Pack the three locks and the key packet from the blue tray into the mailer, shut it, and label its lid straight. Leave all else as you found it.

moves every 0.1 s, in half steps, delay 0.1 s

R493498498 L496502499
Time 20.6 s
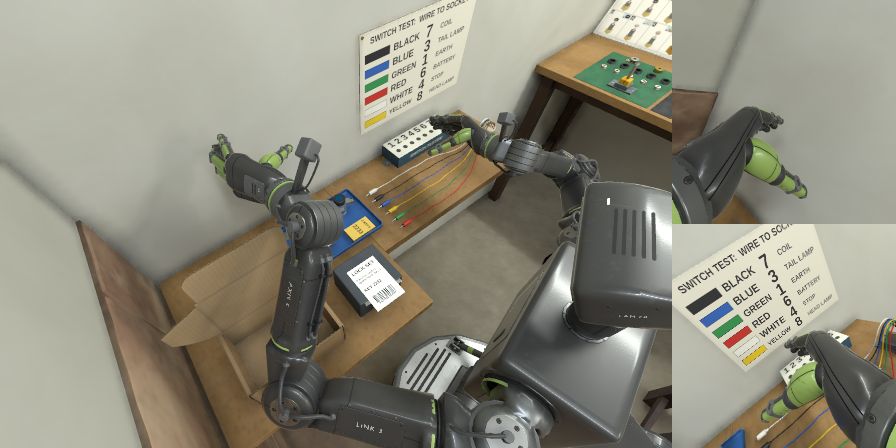C554 R555647426409536521519493598096t515488623i521606624m504606625r487607622l472604602e651675411 L458599366490527596597524503096t515512623i521394624m504394625r487393622l472396602e472653275

R496496499 L498498500
R494486499e515484494 L498488499e502480508
R494472499e515468494 L496474499e502466508
R493460498e513460495 L496462499e502456508
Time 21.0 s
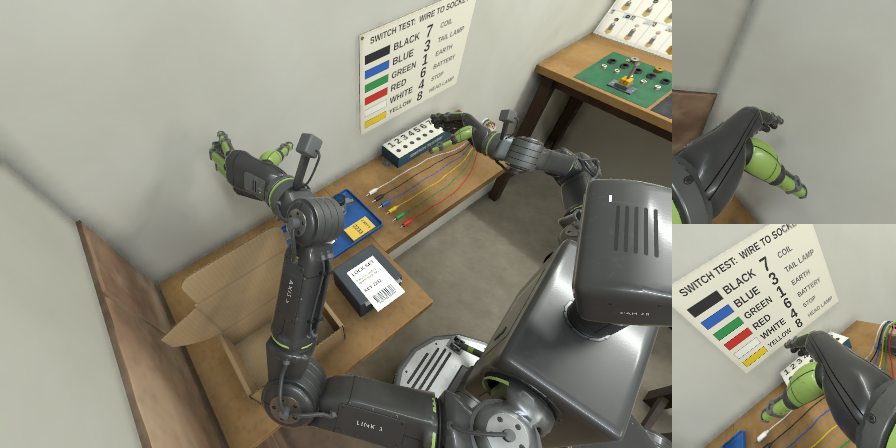C554 R555645426409536521519493598096t515488623i521606624m504606625r487607622l472604602e652673411 L458596367490527596597524503096t515512623i521394624m504394625r487393622l472396602e472652276

R493452498e510454498 L496456499e502450510
R494450499e508452498 L496452501e503448512
R494458499e512458497 L496460501e502454510
R492466500e515464494 L496470501e502462508
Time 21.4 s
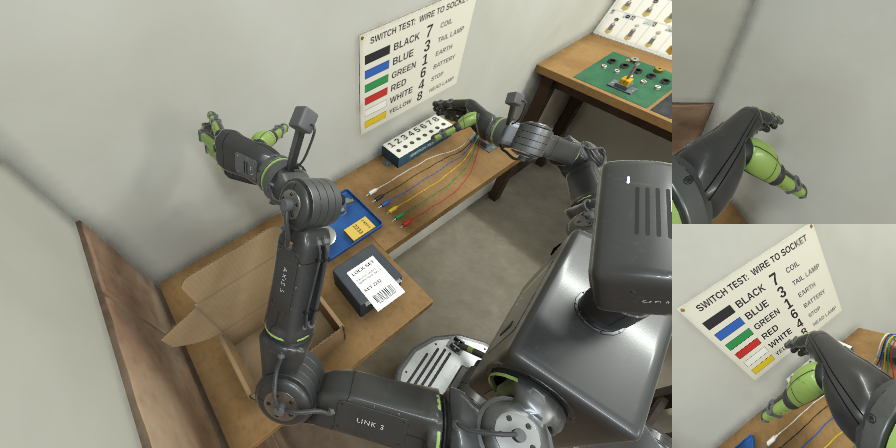C554 R555635426409536521519493598096t515488623i521606624m504606625r487607622l472604602e650664412 L458586366490527596597524503096t515512623i521394624m504394625r487393622l472396602e472642276

R492464500e515460494 L496468499e502460508
R493466498e519460493 L496468499e501460506
R493464498e517462494 L496468499e502460508
R494462499e517458494 L496464499e502458508
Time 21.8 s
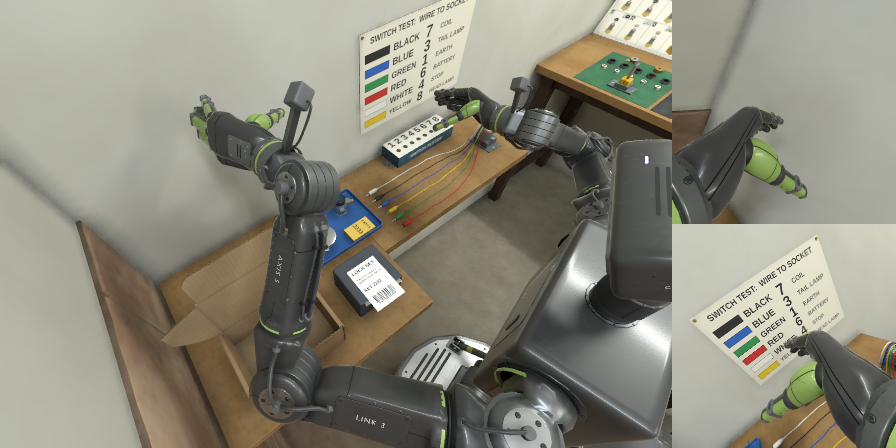C554 R555627426409536521519493598096t515488623i521606624m504606625r487607622l472604602e650657412 L458579366490527596597524503096t515512623i521394624m504394625r487393622l472396602e472634275

R494464499e519460493 L496466499e502458508
R494466499e519462493 L496468499e502460508
R493468498e519462493 L496470499e502462508
R493468498e519464493 L496472499e502464508
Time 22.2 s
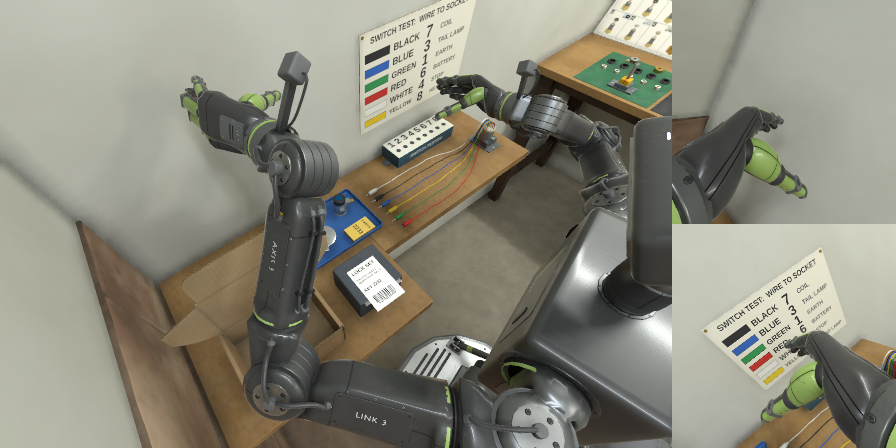C554 R555619426409536521519493598096t515488623i521606624m504606625r487607622l472604602e650649412 L458571366490527596597524503096t515512623i521394624m504394625r487393622l472396602e472626275

R494466499e518462491 L496470501e502462508
R494464499e520458491 L496468501e502458508
R491470498e524458490 L496474501e501462506
R491482498e524472490 L496486499e501474506
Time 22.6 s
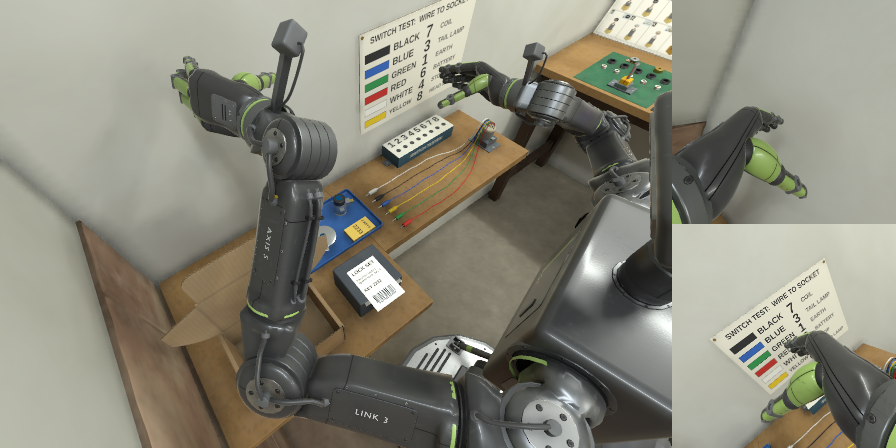C554 R555612426409535521519493598096t515488623i521606624m504606625r487607622l472604602e650641412 L458563367490527596597524503096t515512623i521394624m504394625r487393622l472396602e472619275

hold
hold
hold
R494498499
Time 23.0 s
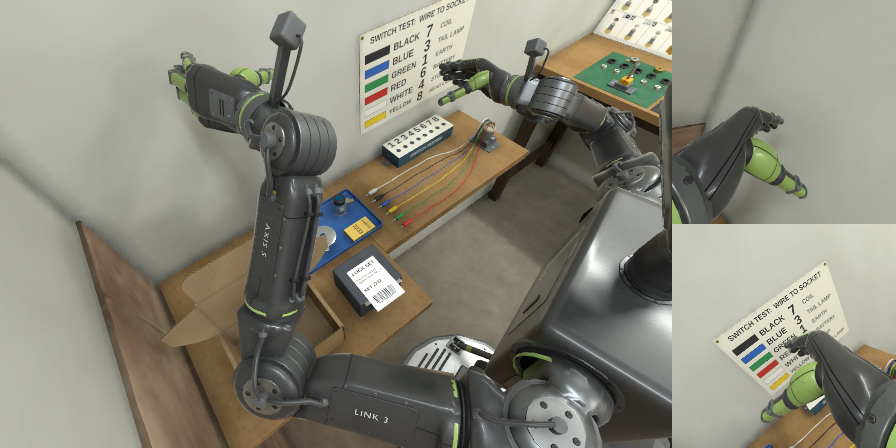C554 R555611426409536521519493598096t515488623i521606624m504606625r487607622l472604602e651638411 L458562366490527596597524503096t515512623i521394624m504394625r487393622l472396602e472617275

hold
B498501503
B493504513
B485508529
B477511544
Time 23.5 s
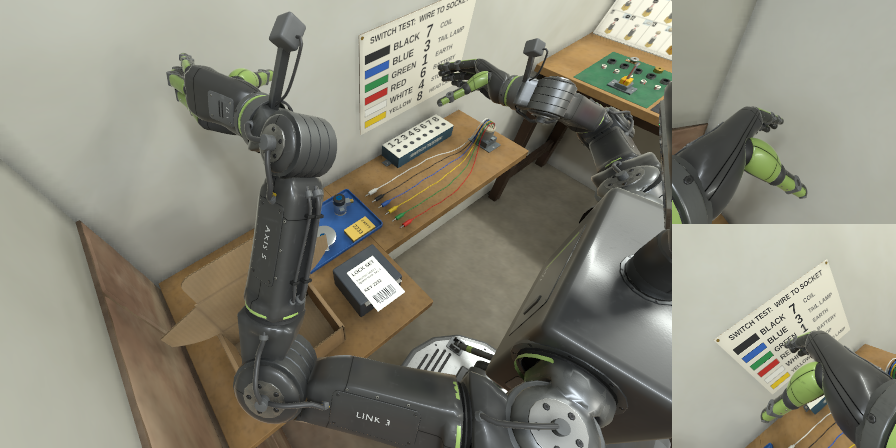C554 R554611425409536519518493598096t515488623i521606624m504606625r487607622l472604602e650638411 L457563364489527596597524505096t515512623i521394624m504394625r487393622l472396602e473617272

B471514555
R483496490 B466516563
R480498495 B463516566
R484502502 B462515567
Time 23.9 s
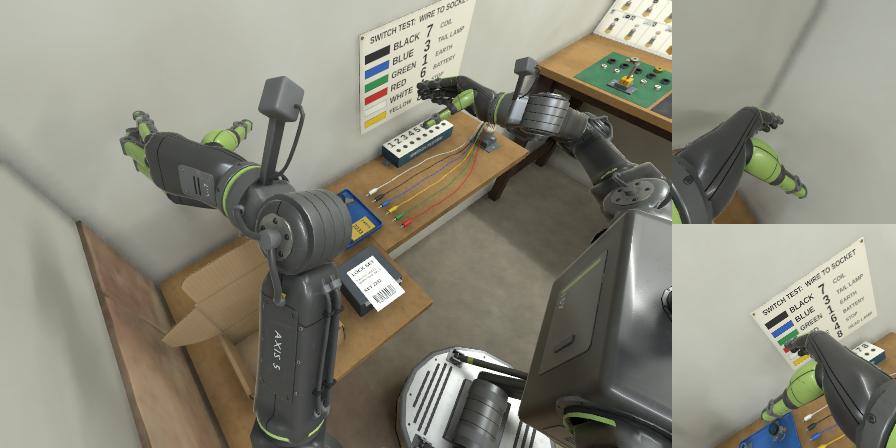C554 R539610403407535504501492600096t515488623i521606624m504606625r487607622l472604602e633639407 L454562327473527593595524521096t515512623i521394624m504394625r487393622l472396602e483617239

B465514563
B470512556
B476510545
B483508532
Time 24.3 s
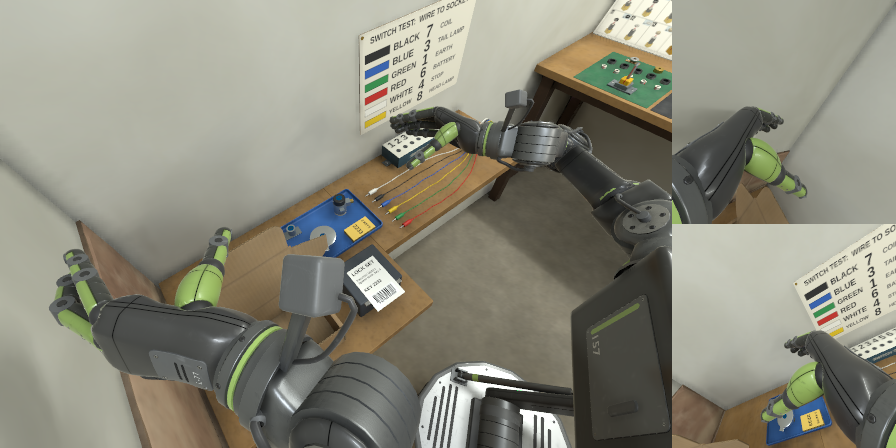C554 R526610375408535486482493598096t515488623i521606624m504606625r487607622l472604602e617639398 L458562285456527586589524538096t515512623i521394624m504394625r487393622l472396602e503617205

B491504516
hold
hold
L496502501
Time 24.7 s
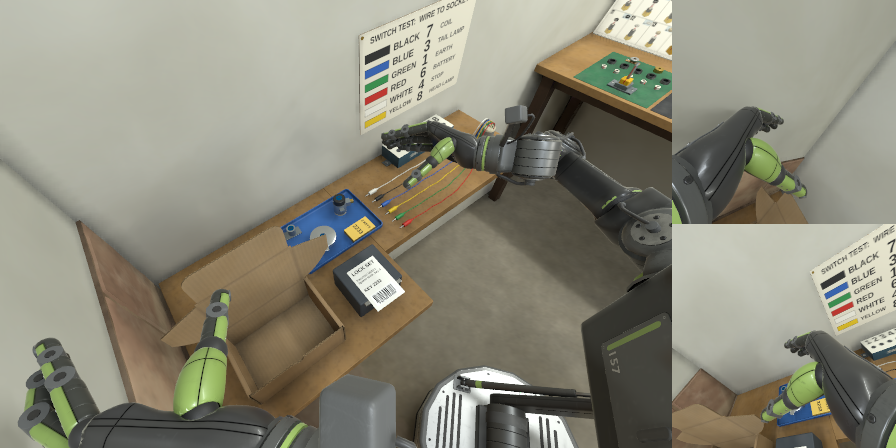C554 R522611366409536480476493597096t515488623i521606624m504606625r487607622l472604602e613639394 L460562272451527583587524544096t515512623i521394624m504394625r487393622l472396602e511617195

hold
hold
hold
hold
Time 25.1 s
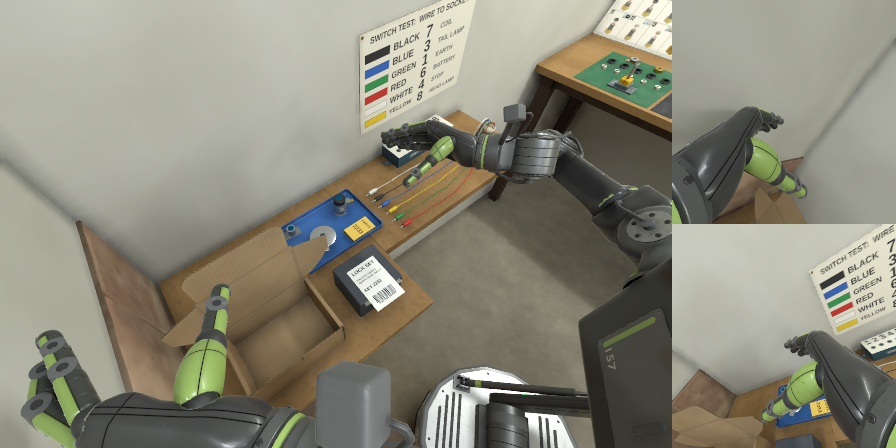C554 R522611367409536480476493597096t515488623i521606624m504606625r487607622l472604602e613639394 L459562273451527583587524544096t515512623i521394624m504394625r487393622l472396602e511617195

hold
hold
Re529498501
L497502495
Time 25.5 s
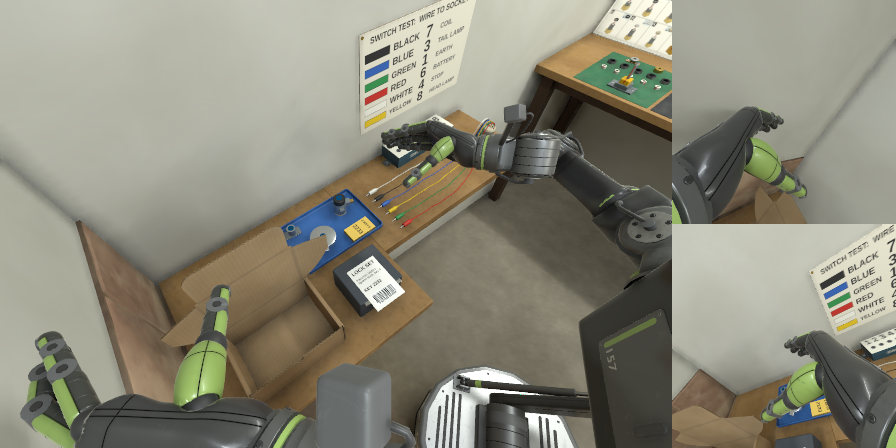C554 R522611367409536480476493597096t515488623i521606624m504606625r487607622l472604602e613639394 L459562273451527583587524544096t515512623i521394624m504394625r487393622l472396602e511617195

Ri501500500r500489501l500498501
Ri502500500m501500500r500458494l502476507
Ri502500500m502500500r502437467l506446496
Rm502500500r503450448l507439468
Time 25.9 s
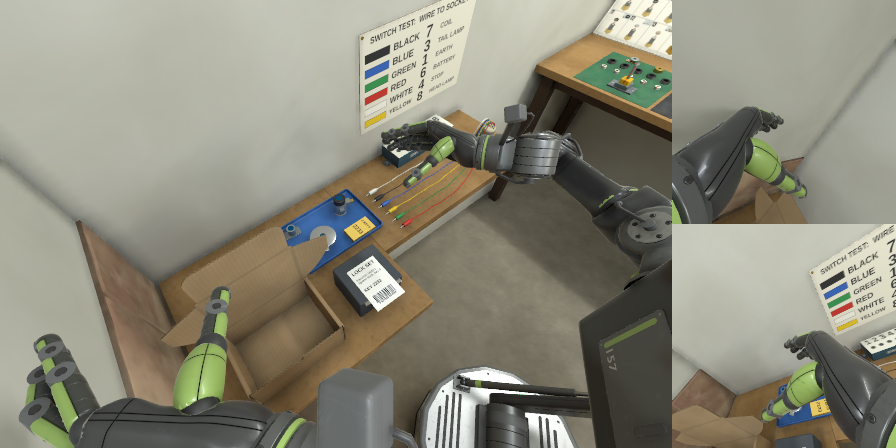C554 R523611367409536480476493597096t515488623i522605624m504606625r487590622l472597606e612640394 L460562272451527583587524544096t515512623i521394624m504394625r487393622l472396602e511617195

Rl505462455
Rl501489465
Rl500500486
Rr500501495l501500495
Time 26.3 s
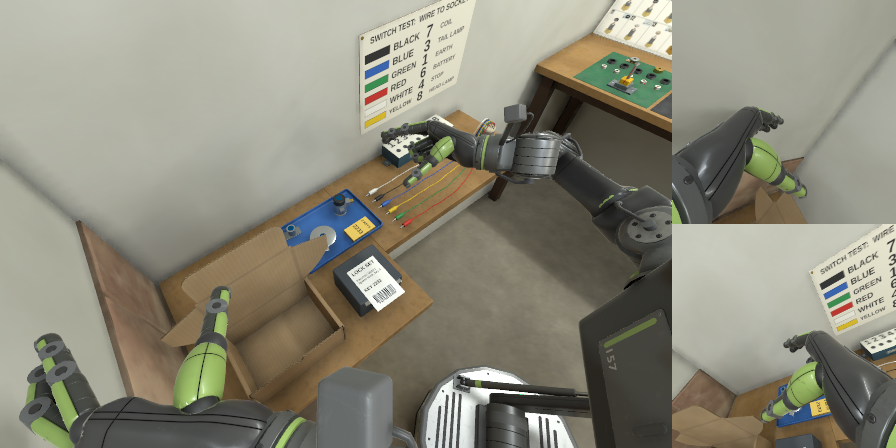C554 R523611367409536480476493597096t515488623i523606624m506606625r490540572l479537570e612640394 L460562272451527583587524544096t515512623i521394624m504394625r487393622l472396602e511617195

Rl501501497
Rl500501497 Li501500500r500511501l500502501
Rr500500499l500501499 Li502500500m501500500r500542494l502524507
Li502500500m502500500r502563467l506554496
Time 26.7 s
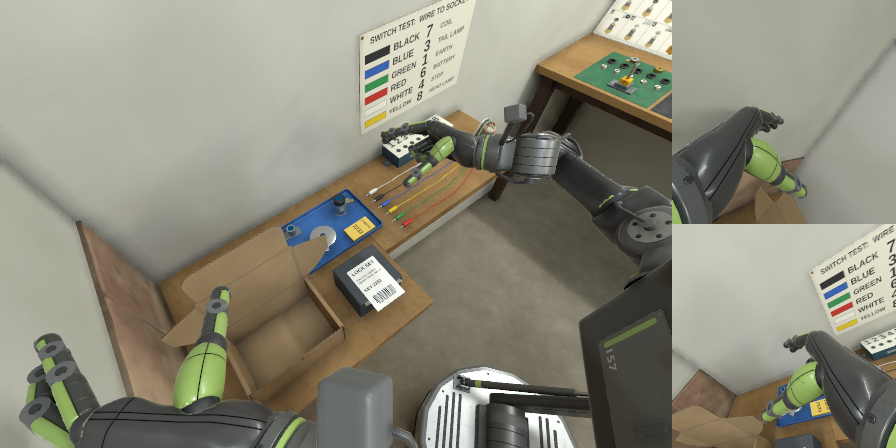C554 R523611367409536480476493597096t515488623i523606624m506606625r490541567l479538561e612640394 L460562272451527583587524544096t515512623i521394624m504394625r487393622l472396602e511617195

Lr503550448l507561468
Ll505538455
Ll501511465
Ll500500486
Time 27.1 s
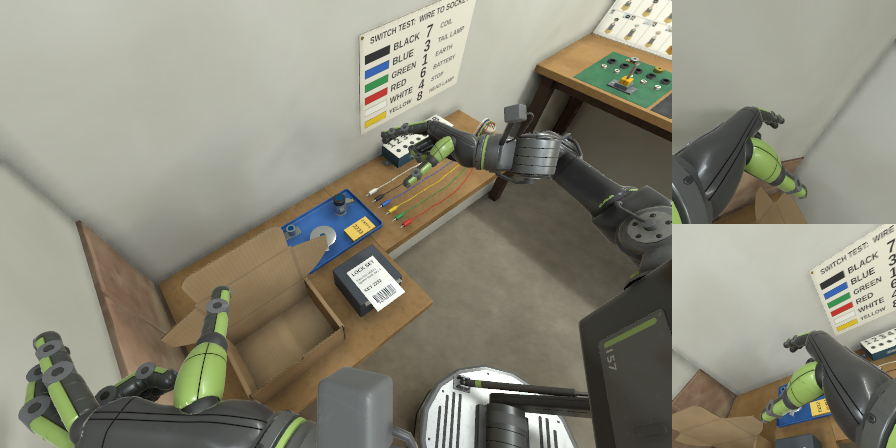C554 R523611367409536480476493597096t515488623i523606624m506606625r490540566l479539560e612640394 L460562272451527583587524544096t515512623i523394624m506394625r490460575l479462577e511617195

Lr500500495l501500495
R492500494 Ll501499497
R489502490496498499500 Ll500499497
R486504483490494500500e538488505 Ll500499499
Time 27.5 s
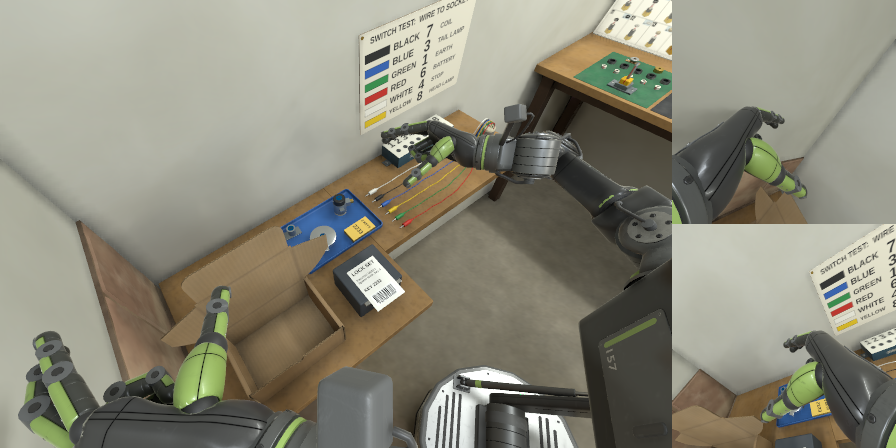C554 R523611367409536480476493597096t515488623i523606624m506606625r490540566l479539560e612640394 L460562272451527583587524544096t515512623i523394624m506394625r490460568l479462562e511617195

R483506473486492501500e534486506
R481510465479488499500e534486506
R479514458471484499500e536484505
R479514449463480499500e541480506
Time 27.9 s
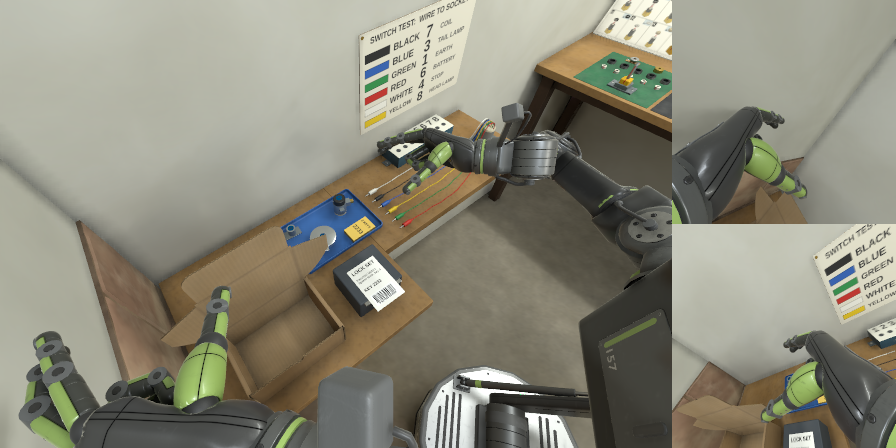C554 R521612362410533470470503595096t515488623i523606624m506606625r490540566l479539560e612639394 L460562272451527583587524544096t515512623i523394624m506394625r490460566l479461560e511617195

R481514441456478498500e543476508 L496504499
R482514436450478496500e541474508
R485514432440478492500e539474509
R491510430434478490500e541472506
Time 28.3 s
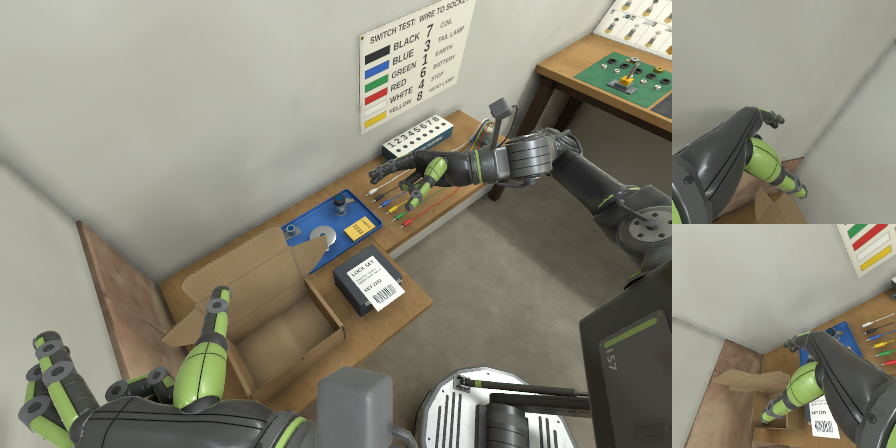C554 R518615349417520448455533583096t515488623i523606624m506606625r490540566l479539560e612638394 L460562272451527583587524544096t515512623i523394624m506394625r490460566l479461560e511617195

R495504429426480485500e544468510
R497500431417480479500e546464509
R500494434411482474500e546466509
R502486442406486470500e548462509
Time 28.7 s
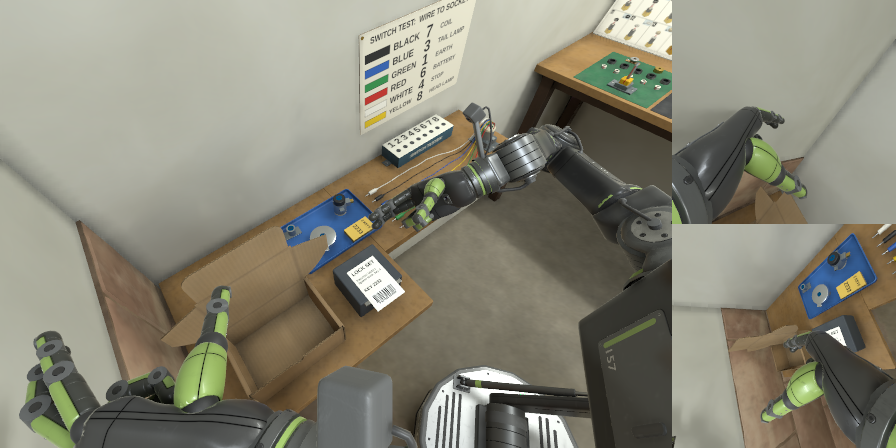C554 R519615333428494431452576544096t515488623i523606624m506606625r490540566l479539560e611636395 L460562272451527583587524544096t515512623i523394624m506394625r490460566l479461560e511617195

R502478450398490463500e548462509
R500472459393494458500e548462509
R495468472390496453500e545464507
R488462486389498449500e541468506
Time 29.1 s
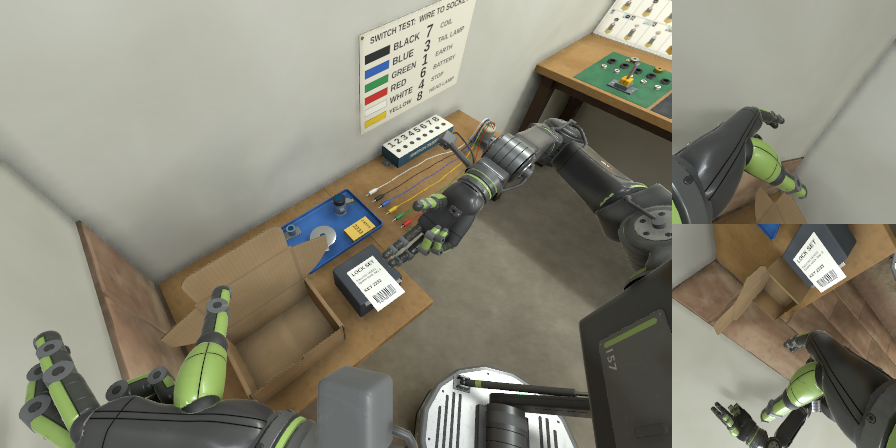C554 R520609323426463444475593472096t515488623i523606624m506606625r490540566l479539560e613632396 L460562272451527583587524544096t515512623i523394624m506394625r490460566l479461560e511617195

R480460501384502446500e536472505
R473462515381504443500e534476504
R465468527381504443500e534476504
R461474541381508443500
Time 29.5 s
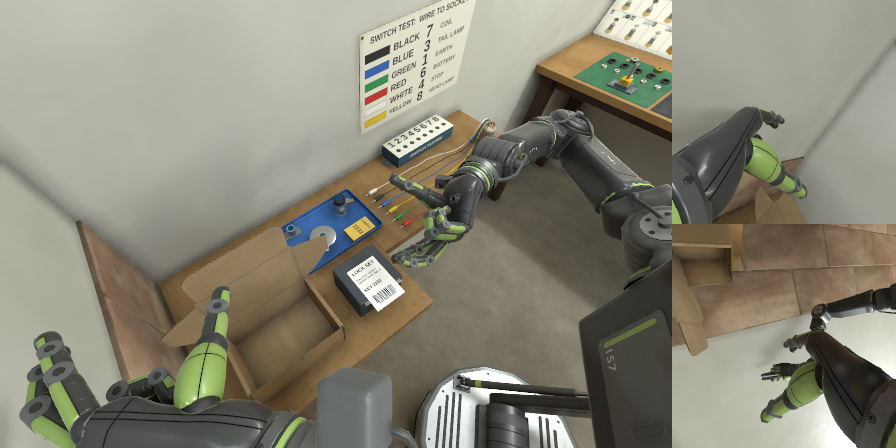C554 R517601326409464481504539408096t515488623i523606624m506606625r490540566l479539560e615627397 L460562272451527583587524544096t515512623i523394624m506394625r490460566l479461560e511617195

R456484554381512443500
R456496564379516445500
R457508575380520449500e529492501
R461522584383522452500e533490500
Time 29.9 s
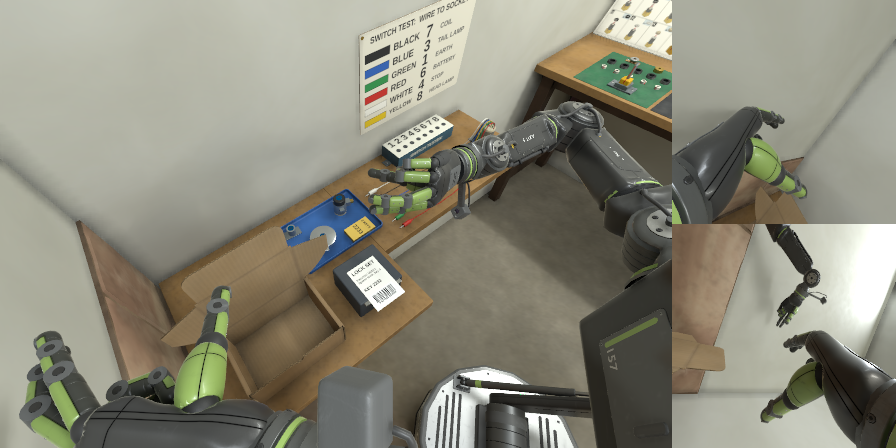C554 R510599339400496505496460408096t515488623i523606624m506606625r490540566l479539560e618623397 L460562272451527583587524544096t515512623i523394624m506394625r490460566l479461560e511617195

R470536588387526458500e537490499
R477550590390532461500e537488499
R484558586397534466500e539486501
R493566582404536470500e539486499
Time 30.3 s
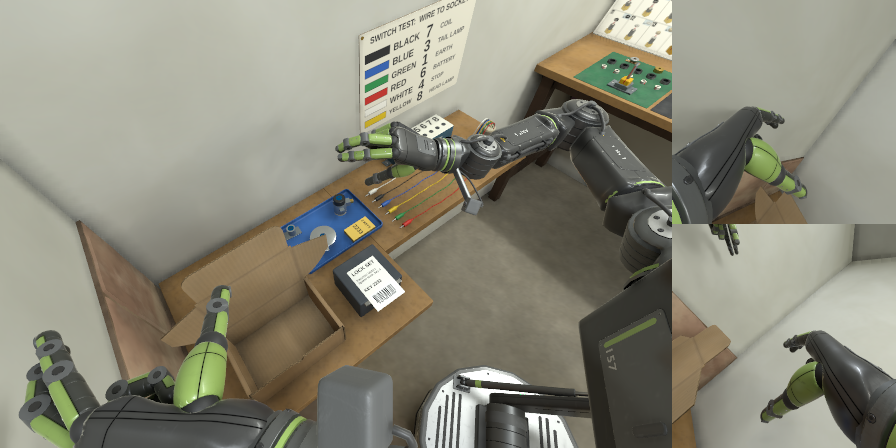C554 R504608359408540508460412475096t515488623i523606624m506606625r490540566l479539560e620622397 L460562272451527583587524544096t515512623i523394624m506394625r490460566l479461560e511617195

R503572578411540474500e539486499
R509574572418542477500e534488498
R518572564427542479500e535486500
R521568552438540480500e534488498
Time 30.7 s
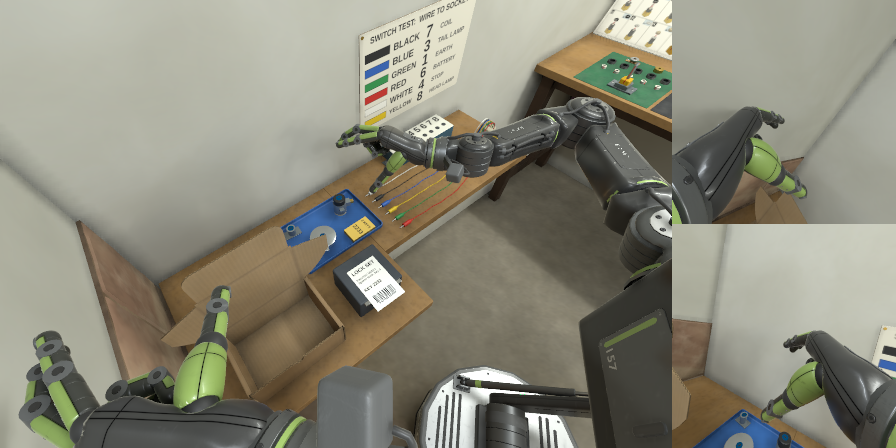C554 R505627379421561494447437556096t515488623i523606624m506606625r490540566l479539560e622621397 L460562272451527583587524544096t515512623i523394624m506394625r490460566l479461560e511617195

R525564543444540481500e533490500
R525562535451536483500e530492497
R526552529459532485500e533492498
R524546521468528487500e531492499
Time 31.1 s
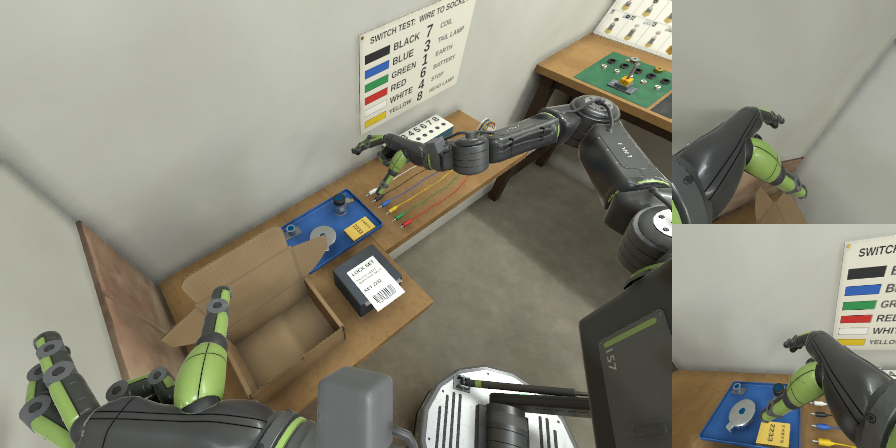C554 R511639388427567488460472588096t515488623i523606624m506606625r490540566l479539560e624620397 L460562272451527583587524544096t515512623i523394624m506394625r490460566l479461560e511617195

R518536514477522489500e529492499
R513526509484516492500e529492499
R507518504488510495500e528492497
R502508501495506497500
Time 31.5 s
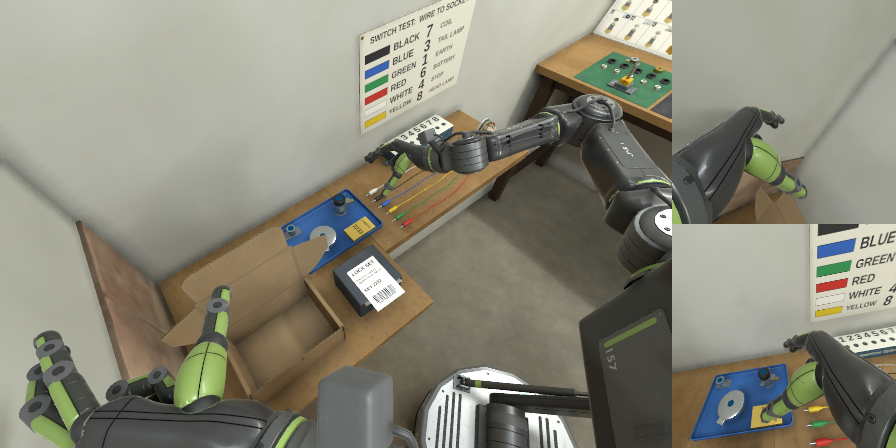C554 R517649393430570487479497598096t515488623i523606624m506606625r490540566l479539560e625620397 L460562272451527583587524544096t515512623i523394624m506394625r490460566l479461560e511617195

hold
R495502497
R495502497500498500500
hold
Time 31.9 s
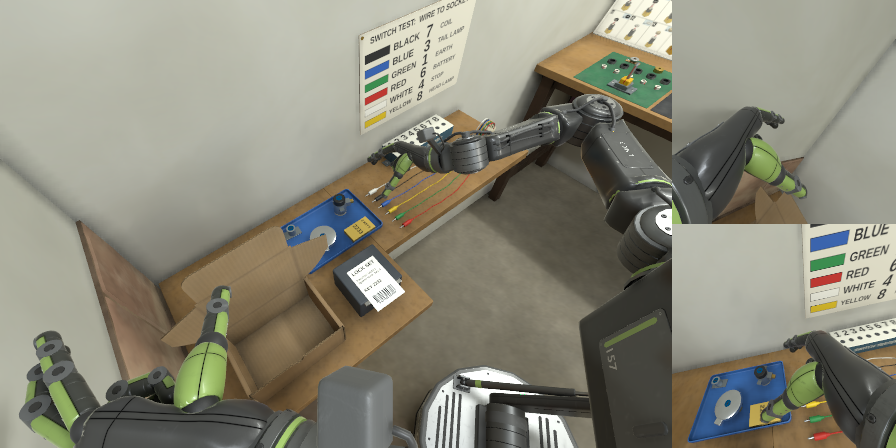C554 R517650394431571487482500598096t515488623i523606624m506606625r490540566l479539560e625619397 L460562272451527583587524544096t515512623i523394624m506394625r490460566l479461560e511617195

R491502498500500498500t500510501i500486501m500489500 Lt500490501i500514501m500511500
R478504495501500496500t500512501i500485501m500488500 Lt500488501i500515501m500512500
R458508490502500491500t500514501i501487500m500488500 Lt500486501i501513500m500512500
R435514485504500484500t500512500i501489500m500488500 Lt500488500i501511500m500512500
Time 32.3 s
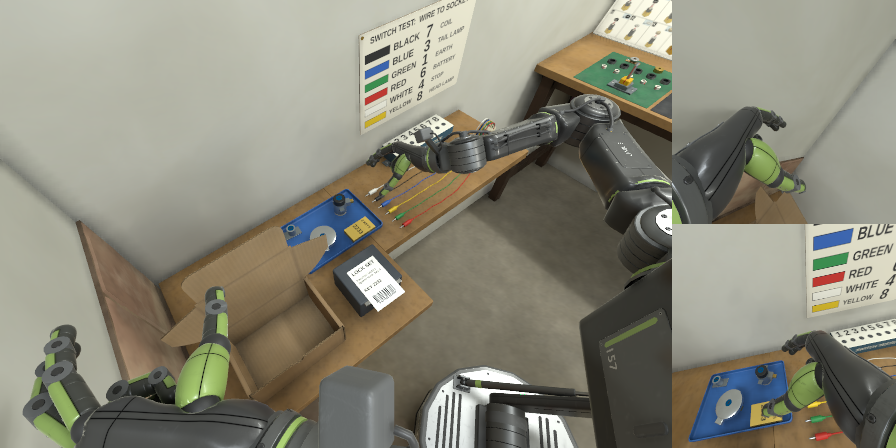C554 R516650393432572486481500598084t515496624i523593626m506597625r490540566l479539560e623620397 L460562272451527583587524544084t515504624i523407626m506403625r490460566l479461560e511617195

R415518482505500478500t500512500i500488500m500488500e419504497 Lt500487500i500512500m500512500
R406520478504500476500t500512500i500488500m500488500e402498487 Lt500488500i500510500m500512500
R402518479504500476500t500511500i500489500m500488500 Lt500496500i500505500m500505500
R404520478505500478500t500510500i500495500m500489500 Lt500497500i500502500m500505500
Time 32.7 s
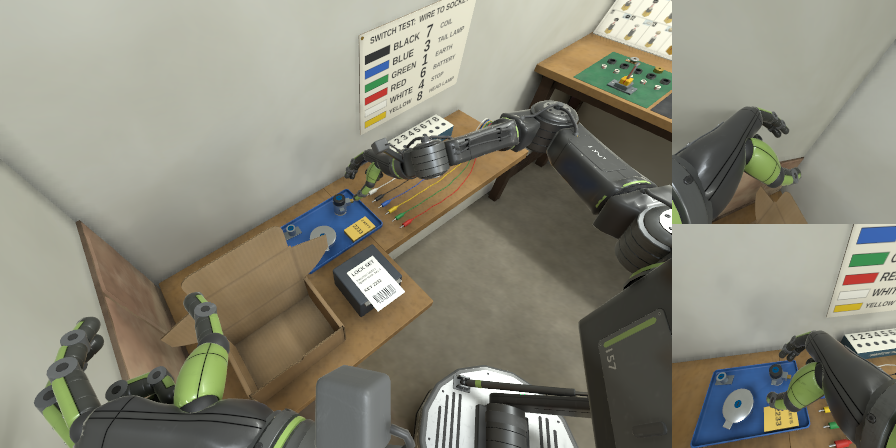C554 R502654390441580488481500598059t515509624i524581625m506585625r490540566l479539560e600621395 L459562272451527583587524544058t515490624i524419625m506415625r490460566l479461560e511617195

R404520478505500480500t500503500i500496500m500495500 Lt500497500i500501500
R402520479504502483500t500502500m500497500 Lt500501500m500501500
R405520480504502484500t500499500 Lt500495499i500503499m500503499r500500499l500500499
R409520481504500484500t500507499i499496499m500495499r500500499l500500499e425494444 Lt500498500i500501500m501501500r500499500
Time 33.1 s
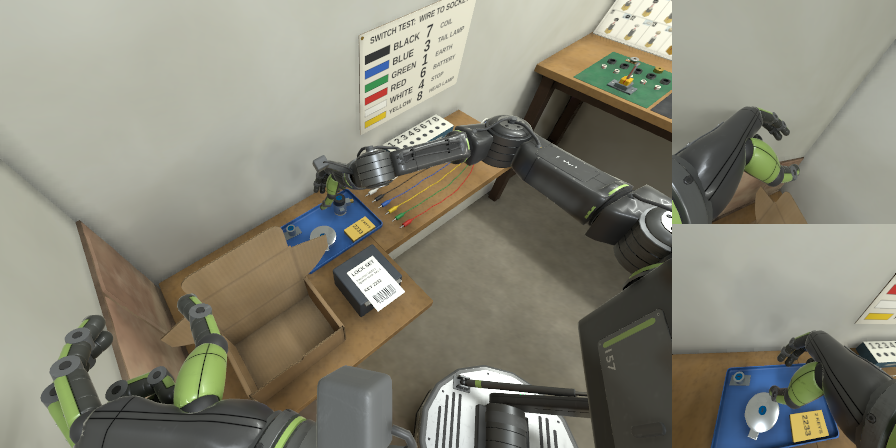C554 R479659385457590491481501598039t515519625i524573625m506573625r490540566l479539560e576622385 L460562272451527583587524544048t515485624i524422625m506422625r490460566l479461560e511617195

R424516484503500487500t500503500i500498500m500499500e440490449 Lt500495500i500502500m500503500r500500499
R448510488502500493500t500509499i500496500m500496499r500500498l500500498 Lt500501500i500499500m500500501r500500501
R470508495503500497500t500499500i500502500m500502500r500500501l500500501 Lt500501500i500499500m500499500l500500501
R485506499r500500501l500500501 Lm500499500
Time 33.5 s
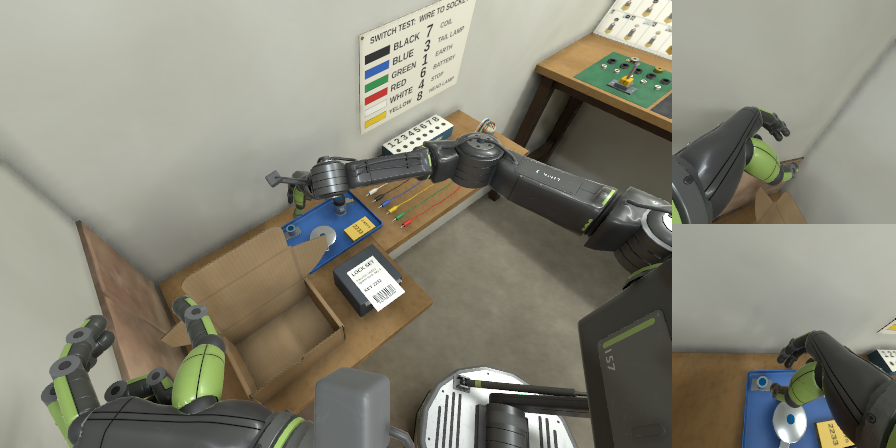C554 R465662381466594492480501598033t515523624i524570625m506571625r490540565l479539559e559620371 L459562272451527583587524544043t515482624i524424625m506424625r490460566l479461559e511617195

Ri500503500
hold
Lr500500499
hold
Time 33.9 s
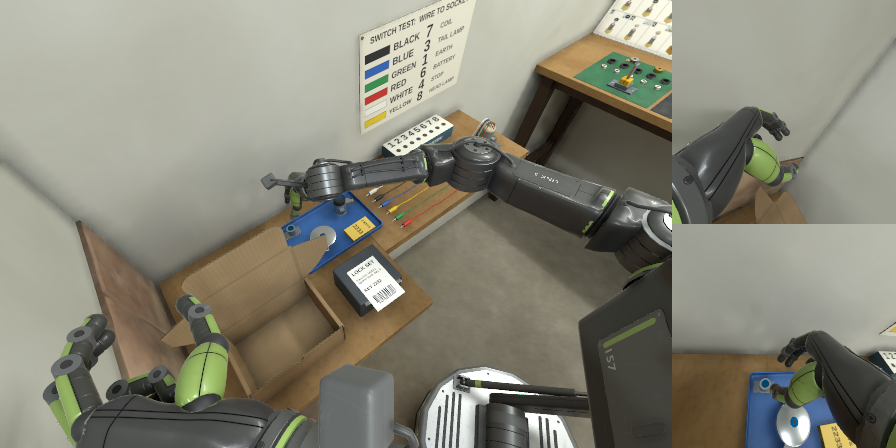C554 R463663381466594493480500598035t515522624i524572625m506572625r490540566l479539560e558621369 L460562272451527583587524544046t515484624i524423625m506423625r490460567l479461560e511617195

hold
L493504496
L491506496
hold
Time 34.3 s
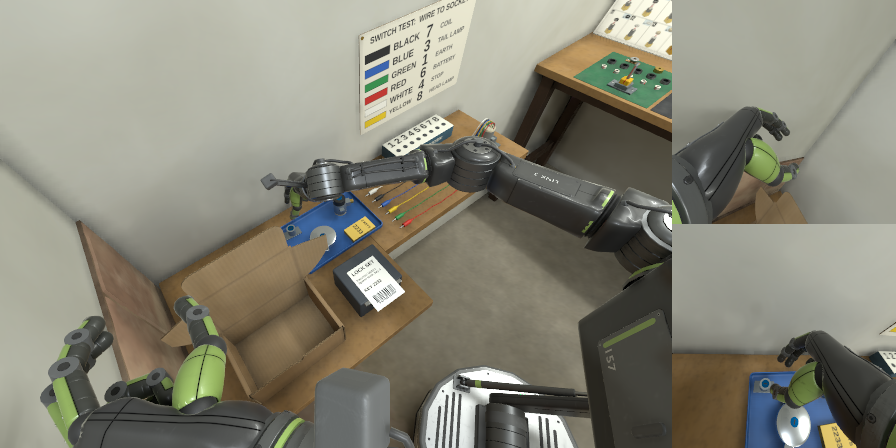C554 R463663381466594493480500598035t515522624i524572625m506572625r490540566l479539560e558621370 L459562272451527583587524544046t515484624i524423625m506423625r490460566l479461560e511617195

hold
R496504499
R494512499
R491524498
R487544497500502498500
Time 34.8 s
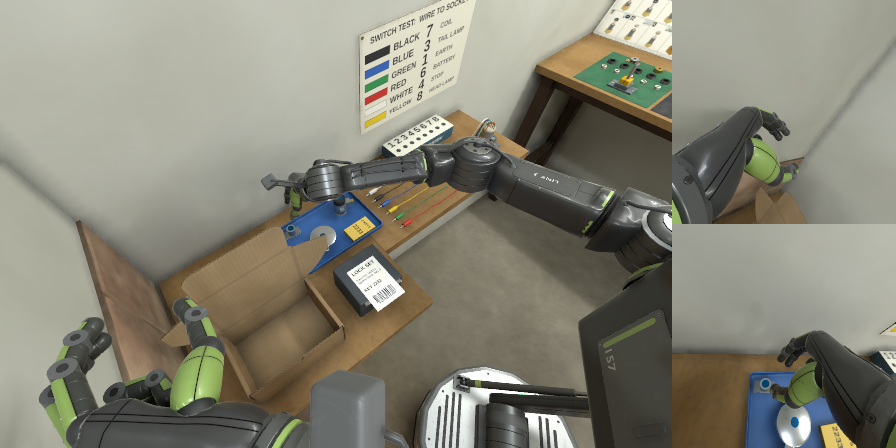C554 R462663381466594493480500598035t515522624i524572625m506572625r490540566l479539560e557621369 L459563272451527583587524544046t515484624i524423625m506423625r490460566l479461560e511617195

R483560498
R481568498
R483568498
R487558499
